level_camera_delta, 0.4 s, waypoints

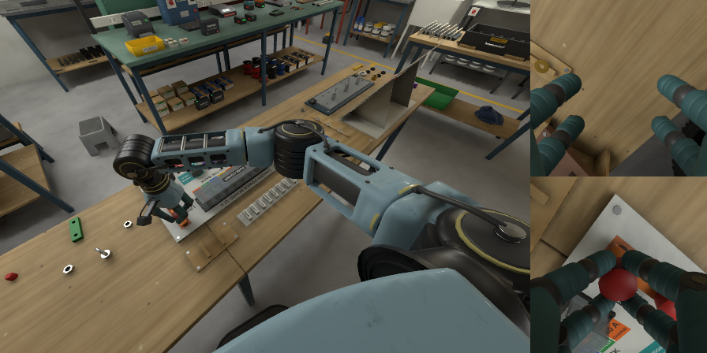R -241 497 268, 0 100 0, -99 0 12, 3, tips 19 -9 131, 19 10 131, -19 10 131, -19 -10 131. L -484 381 -17, 1 100 0, 99 -1 -15, 54, tips 18 36 131, 19 -35 131, -19 -36 131, -19 35 131. Base. Head -28 51. Camera 1449, 0 78 63, 100 0 0

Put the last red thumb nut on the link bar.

R500514500500500500497t500502499i500498500m500498499r500501500 L500500500500500500501t501500500i500499500m500500500r500500500 B500500500 E501500
